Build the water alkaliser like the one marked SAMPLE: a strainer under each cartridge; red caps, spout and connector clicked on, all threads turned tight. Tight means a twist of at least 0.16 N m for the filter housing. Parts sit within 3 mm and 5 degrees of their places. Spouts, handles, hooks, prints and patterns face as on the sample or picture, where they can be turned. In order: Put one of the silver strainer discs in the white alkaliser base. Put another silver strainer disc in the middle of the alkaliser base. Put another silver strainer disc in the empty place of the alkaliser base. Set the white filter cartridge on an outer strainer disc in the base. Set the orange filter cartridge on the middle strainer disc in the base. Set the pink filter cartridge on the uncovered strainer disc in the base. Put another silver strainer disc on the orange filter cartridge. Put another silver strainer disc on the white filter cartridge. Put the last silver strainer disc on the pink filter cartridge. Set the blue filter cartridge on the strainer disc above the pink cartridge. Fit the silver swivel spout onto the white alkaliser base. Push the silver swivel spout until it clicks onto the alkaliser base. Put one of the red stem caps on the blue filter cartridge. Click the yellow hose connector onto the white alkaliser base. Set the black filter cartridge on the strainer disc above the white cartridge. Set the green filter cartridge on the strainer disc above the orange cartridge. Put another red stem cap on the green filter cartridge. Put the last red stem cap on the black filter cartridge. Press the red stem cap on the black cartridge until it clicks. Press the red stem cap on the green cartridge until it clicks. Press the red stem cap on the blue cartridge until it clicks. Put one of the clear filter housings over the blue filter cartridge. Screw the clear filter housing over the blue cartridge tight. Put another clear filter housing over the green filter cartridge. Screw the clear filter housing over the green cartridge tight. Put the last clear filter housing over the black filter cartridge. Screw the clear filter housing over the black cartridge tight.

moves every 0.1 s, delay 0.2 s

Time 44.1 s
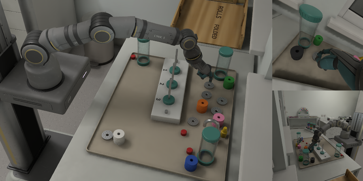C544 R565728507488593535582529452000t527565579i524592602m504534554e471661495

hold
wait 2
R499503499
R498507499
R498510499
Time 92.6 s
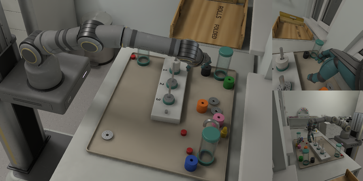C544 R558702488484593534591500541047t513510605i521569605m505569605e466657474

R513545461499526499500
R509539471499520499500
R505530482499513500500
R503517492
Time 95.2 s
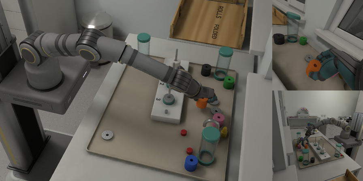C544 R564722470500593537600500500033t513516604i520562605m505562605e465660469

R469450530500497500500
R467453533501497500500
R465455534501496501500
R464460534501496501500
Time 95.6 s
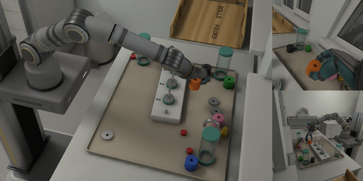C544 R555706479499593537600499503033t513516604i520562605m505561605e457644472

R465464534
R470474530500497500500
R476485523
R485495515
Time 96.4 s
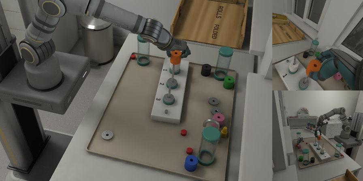C544 R538691495497593537600500508033t513516604i520562605m505561605e439626481

R499503499
R498507499
R498510499
R499511500
R499514500
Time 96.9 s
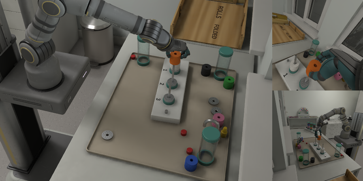C544 R538692495497593537600500508033t513516604i520562605m505561605e439626481

R500519500
R500527499
R500535499
R500541499t502517496
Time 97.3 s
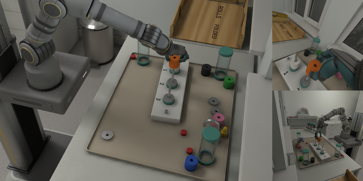C544 R537697495497593537600500508033t513516604i520562605m505561605e440627480

R500543499t502513498i499493499m500495499
R500539500t500504500i500498500m500498500
R500534500t500499500i500501500m500501500
R500521500i500501500m500501500
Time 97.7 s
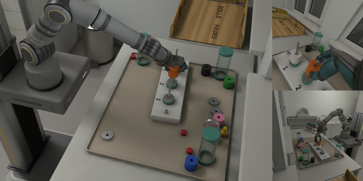C544 R538710495497593537600500508033t513516605i520562605m505562605e443630477

R499511499t500499500i500502500m500502500
Rt500498500i500503500m500503500
Rt500494500i500506500m500506500
Rt500495500i500505500
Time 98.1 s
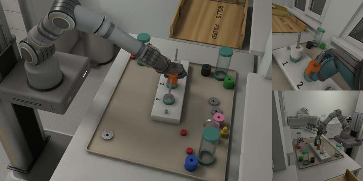C544 R538717495497593537600500508037t513514605i520564605m505563605e446634474

Ri500503500
R500498499t500499500
R501491496
R501483493
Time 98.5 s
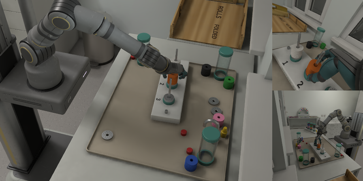C544 R537718495497593537600500508047t513509605i520569605m505569605e446634474

R503477488500501500500
R506477484500503500500
R516483475500507500500
R525492467500512500500
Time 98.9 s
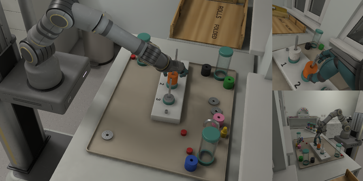C544 R538711492498593537600500507047t513509605i520569605m505569605e445632475

R535501458500517500500
R541506453500521500500
R545511451500524500500
R546513450500526500500
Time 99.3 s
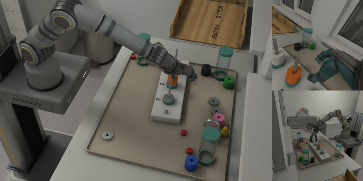C544 R547710482502593537600500494047t513509605i520569605m505569605e448634475

R546516451500526500500
R545517452500526500500
R544520454499524499500
R541521457499522499500
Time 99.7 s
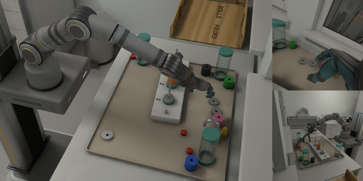C544 R564715464513593536593501463047t513509605i520569605m505569605e461648476

R533522466499517499500
R524520476499512499500
R513514487
R506507494
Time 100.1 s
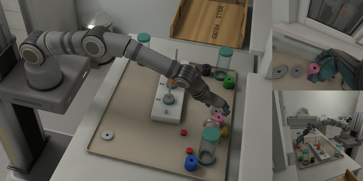C544 R575721453520593532584501445047t513509605i520569605m505569605e469663476

R502502498
R501500499500501500500
R500500499
hold
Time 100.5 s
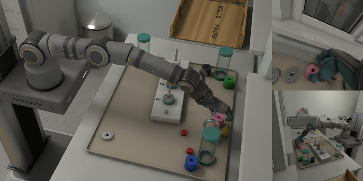C544 R578724451521593530582500442047t513509605i520569605m505569605e471672476

hold
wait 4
R499506500
R498513500t500502500i500497500m500497500
R498518500t500505500i500495500m500495500
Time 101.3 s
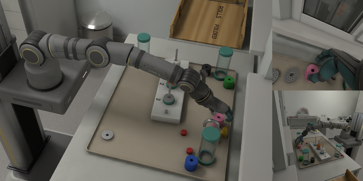C544 R578724451521593530581500442047t513509605i520569605m505569605e471673476

R499518500m500495500
R499513500t500505500i500495500m500495500
Rt500504500i500495500m500495500
Rt500504500i500494500m500495500
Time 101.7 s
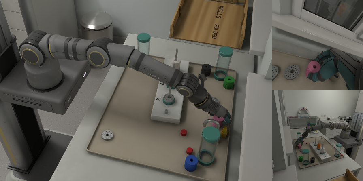C544 R578730451521593530581500442038t513513605i520564605m505564605e472674476

Rt500502500i500498500m500499500
Rt500509498i499497499m500497498
Rt501516497i499494499m500494498
R499495500t501518496i499493498m500493498
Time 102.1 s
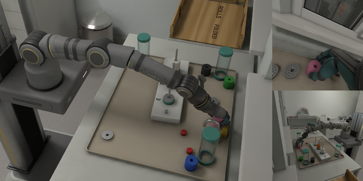C544 R577730451521593530581500442036t513514605i520562606m505562606e472674476

R497487501t501517496i499491498m500491498
R489474505
R478463511
R466455518
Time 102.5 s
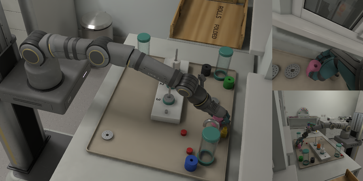C544 R577727451521593530581500442033t513516604i520561605m505562605e471670476

R456453522
R451452524500495500500
R449453525500487500500
R449454526500479501500
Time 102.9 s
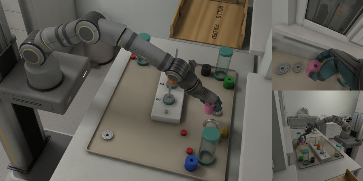C544 R564713457522593530582500442033t513516604i520561605m505562605e461645481

R449456526500472501500
R450458526500470501500e456469496
R451461525501470500500
R457469522501475500500
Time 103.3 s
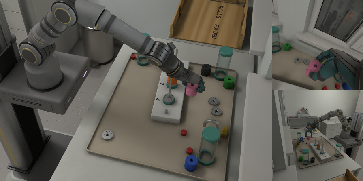C544 R549700465515593534592500461033t513516604i520561605m505562605e449633479

R466480517501482500500
R477490511501489501500
R488496506501494501500
hold
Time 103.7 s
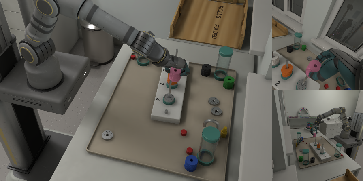C544 R534690472505593537599499488033t513516604i520561605m505562605e435625480

R499500500
hold
hold
hold
hold
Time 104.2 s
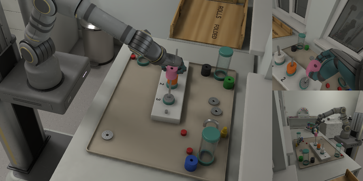C544 R533690473503593538600500491033t513516604i520561605m505562605e435625480

hold
R501500499
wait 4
R499503500
R499506500
R499510500
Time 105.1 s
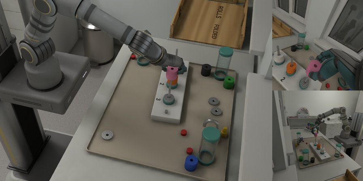C544 R533690473503593538600500491033t513516604i520561605m505562605e435625480

R499512500
R500515500
R500519500
R500527500
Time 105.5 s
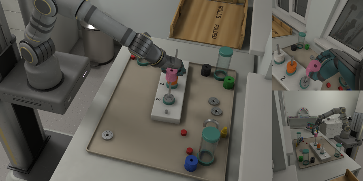C544 R533693473503593538600500491033t513516604i520561605m505562605e435625480

R500535500
R500540500
R500542499t500513498i499493499m500493498
R500539499t500504500i500498500m500498500
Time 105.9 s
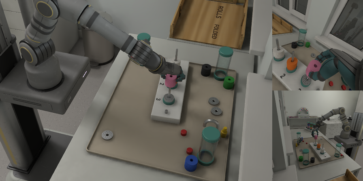C544 R533703473503593538600500491033t513516604i520561605m505562605e438628477

R500533499t500499500i500501500m500501500
R499522499t500499500i500502500m500502500
Rt500499500i500502500m500502500
Rt500498500i500502500m500502500
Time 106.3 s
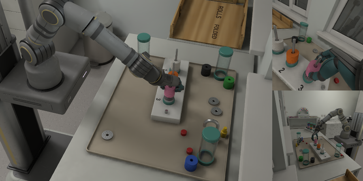C544 R533714473503593538600500491035t513514605i520562605m505562605e441630473

R500500500t500495500i500506500m500506500
Ri500505500m500505500
Rt500497500
hold
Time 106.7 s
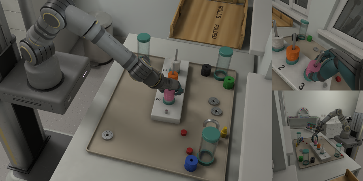C544 R533717473503593538600500491043t513511605i520566605m505567605e442631472

R500499499
R500495493
R499490486
R498485478
R497483475
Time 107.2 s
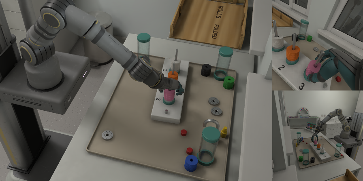C544 R533717473503593538600500491047t513509605i520569605m505569605e442631472

R497487481
R498492489
hold
hold
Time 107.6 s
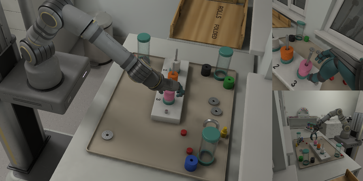C544 R532712466503593538600500491047t513509605i520569605m505569605e441631471

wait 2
Rt500498500i499503500m500496498
Rt500492501i497510501m499484491
Rt500485500i495516500m499473476
Rt500483498i495517498m500472464
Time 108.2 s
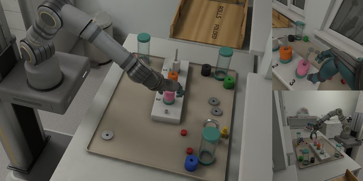C544 R532711465503593538600500491047t513509605i520569605m505568605e440631471

Rt500487498i495511498m501484468
Rm501494480
hold
Rm500499496
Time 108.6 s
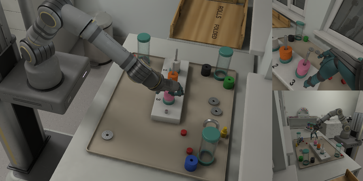C544 R532711465503593538600500491057t513493604i515587605m505538572e440631471

hold
hold
R509499496500501500500t500509500i500494501
R519498493501503500500t500512497i500489495
R536502493502506500500t500515491i500488492
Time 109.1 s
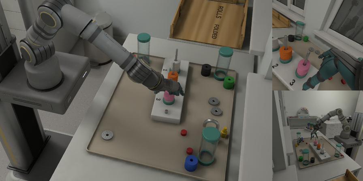C544 R532711465503593538600500491060t513489603i513588604m505537562e440631471

R550507495503509499500t500513487i500491489
R561513499504512499500t500507493i500495492
R566518502505514498500t500504499i500497500m500500499
R568523504505515498500t500500499i500500498m500500501
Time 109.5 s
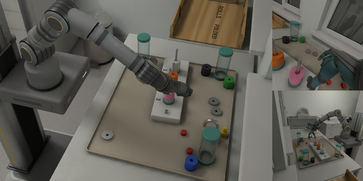C544 R544712463506592540599501484035t513507595i513573597m505536562e450638470

R566527505506515497500t500501499i500500499m500500501
R562533505505514497500t500504499i501496498m500500499
R555537505505513497500t500508500i501491499m500500497
R541538505503510498500t500500498i500500498m500500499
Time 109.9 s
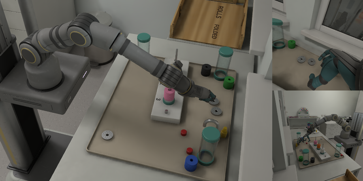C544 R563718464513589543595501470032t513509593i513571595m505536563e462651472

R526534504502507498500t500501498i500500499
R512523502t500503498i500498499m500500498
Rt499498500i499502500m500500501
Rt499496499i499502498
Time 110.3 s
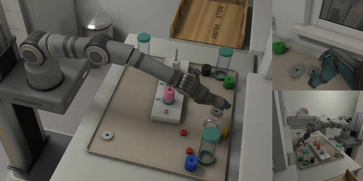C544 R579730466519587545591501459027t513512592i514568594m505536561e471672476

R500500499500501500500
Rt500497499
hold
hold
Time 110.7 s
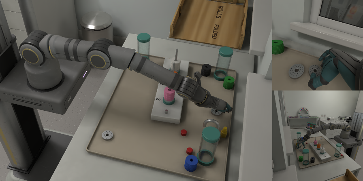C544 R580733467521587545591500458030t513510591i513569592m505536562e472676476

R500506500
R500512501t500503500i500498500
R500517501t501505500i501496500
R500517500i501495500
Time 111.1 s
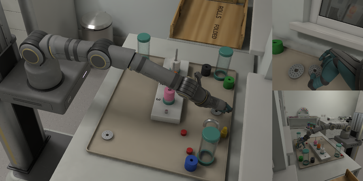C544 R580735467521587545590500457031t513509591i513569592m505536562e472677476

R499512499t501505500i501495500
Rt500504500i500495500
Rt500499500i500499500
Rt499501499i500497499
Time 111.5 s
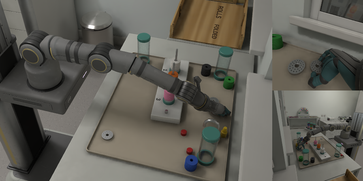C544 R580739467521587545590500457024t514514591i514564592m505536562e472680476

R500501500t500504499i501494498m500500498
Rt500507499i501492498m500500497
Ri501493498
Rt500508498i501492498m500500497
R499495500500499500500t500509498m500500497
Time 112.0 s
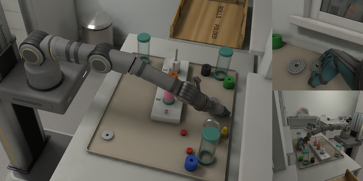C544 R580739467521587545590500457022t514514590i514562591m505536560e472680476

R498485501500498500500
R493471504500494500500t500507499i501493499m500500497
R484458511500488500500t500504499i501496499
R474450519500482500500t500503499i500496499m500500498
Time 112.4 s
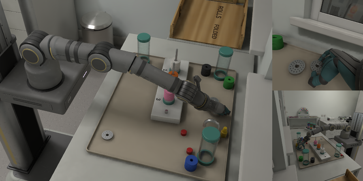C544 R580737467520587545591500458022t514515590i514562591m505536557e472679476

R465448527501477500500m500501499
R458450531501475500500t500504499m500501499
R454452534501475500500i501494498m500501499
R451455535500479500500t500505499i501493498
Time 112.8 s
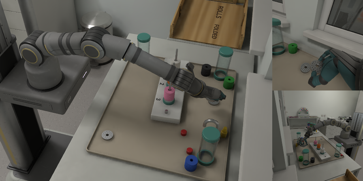C544 R571722473512587548597500476022t514515591i513563592m505537555e468662474

R450458537500486500500t500506499i501492498m500500499
R449462537t500507499e458446517
R449466537i501491497
R453474533
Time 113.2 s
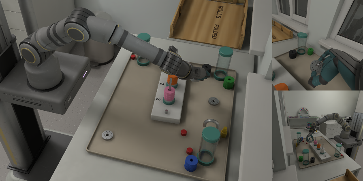C544 R553706486502587550600499498022t513515591i514563591m505538553e454640474

R462485526t501508498
R474495518
hold
Rt500505499i501494499
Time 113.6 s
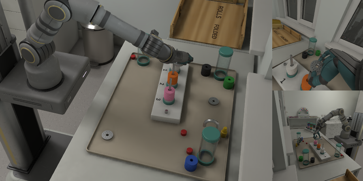C544 R540699495501587550600499499022t513515591i514562591m505537553e443630479

Rt500503499i500496499
hold
Rm500500501
hold
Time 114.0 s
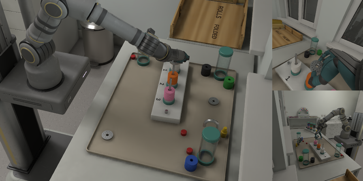C544 R538700496501587550600500499023t514515591i513563592m505537553e441628481

R499502500
R499506501
R499509501
R499510500
R500511499
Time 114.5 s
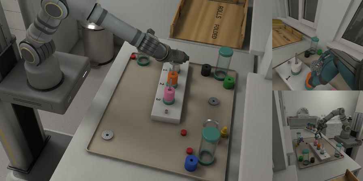C544 R538701497501587550600500499023t514515591i513563592m505537554e441628480

R500514499
R500522500
R500530500t500502499i501497499
R500532500t500501500i500499500
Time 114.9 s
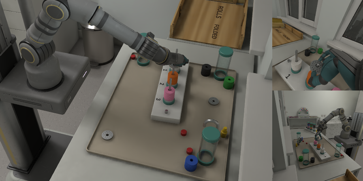C544 R538706497501587550600500499023t514515591i513563592m505537554e443629479

R500529499t500499500i500501500
R500519499t500498500
Rt499498500i500502500
Rt499497500i500502500
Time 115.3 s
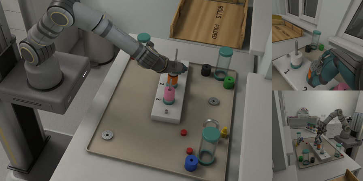C544 R538715497501587550600500499024t514514591i513564592m505537554e446632476

Rt497495501i499505500m500500501
Rt498496500m500499504
Rt500498500m500500505
R500499499m500500505
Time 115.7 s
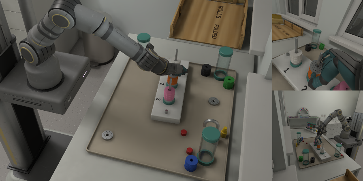C544 R538716497501587550600500499031t512509591i513568592m505537555e446633475

R500493495500502500500m500500505
R502485490499505500500
R510478481499510500500
R520476475498514500500
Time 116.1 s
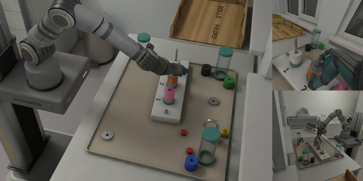C544 R538715495502587550600500497031t512509591i513569592m505537562e446632476

R534485472498519501500
R545498473497523501500
R552515477496527501500
R555525481496529501500
